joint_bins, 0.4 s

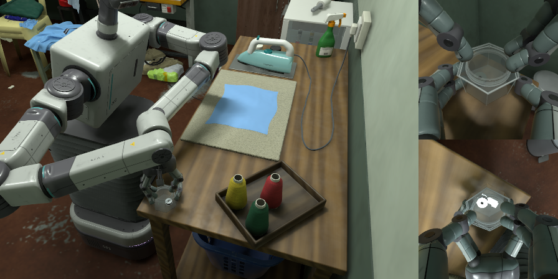R joints 90 84 -64 121 -88 98 6, 455 -350 67, 0 0 -100, -86 -51 0, 33, tips 0 -25 145, 12 25 146, -12 25 146. L joints 109 -9 -101 98 -152 48 -11, 451 -345 24, 45 -76 -47, -86 -51 0, 57, tips 0 37 145, 12 -38 147, -12 -37 147. Torso joints 119. Camera 769 -865 800, -23 70 -67, 95 31 0

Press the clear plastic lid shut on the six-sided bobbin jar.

129 127 129 128 129 130 129 76 128 128 128 128 128 128 128 128 128 128 128 128 129 127 128 128 85 128 128 128 128 128 128 128 128 128 129
